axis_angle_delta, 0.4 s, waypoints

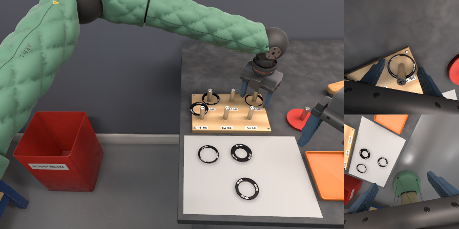R 639 -49 1109, 0 0 -100, 0 -100 0, 110. L 890 259 847, 0 0 -100, 21 -98 0, 72. Camera 341 -50 1441, 37 54 -75, 80 -60 -4

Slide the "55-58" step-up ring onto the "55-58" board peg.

right position: 0.0 0.0 0.0; rotation: 0.86 -0.51 -0.03 0.1
left position: 0.0 0.0 1.3; rotation: -0.66 -0.44 -0.61 0.1
